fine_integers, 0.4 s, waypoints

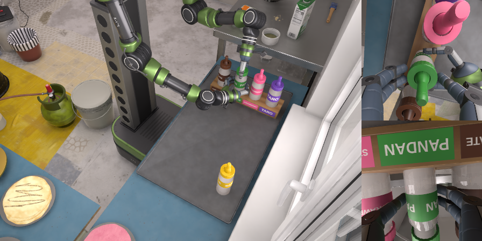R 517 94 98, -7 97 -21, -100 -7 0, 48, tips 0 -33 145, 12 33 146, -12 32 146. L 515 99 172, -1 0 -100, 31 -95 -1, 53, tips 0 36 145, 12 -34 147, -12 -35 147. Base. Camera 892 -894 1137, -36 49 -79, 81 59 -1
51732,9388,9825,-14248,13220,11491,4812,0,-3298,14517,1152,3256,14629,-1152,3191,14644,51505,9940,17235,-30981,-4911,160,5309,0,3568,14533,1151,-3445,14667,-1152,-3456,14656,0,0,0

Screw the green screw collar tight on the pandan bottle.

51668,9343,9830,-14254,13217,11463,3328,0,-1058,13946,1152,1436,14225,-1152,1435,14268,51592,9903,17329,-26854,-16367,-10,4642,0,3140,14533,1152,-3040,14666,-1152,-3048,14655,3,18,0
